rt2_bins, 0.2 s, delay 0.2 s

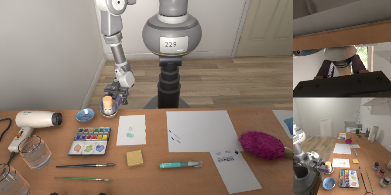R 514 -292 44, 98 -21 0, 21 98 0, 44. Camera 1072 -106 543, -78 -4 -63, -2 100 -4

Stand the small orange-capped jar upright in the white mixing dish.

0 128 128 124 128 128 128 163
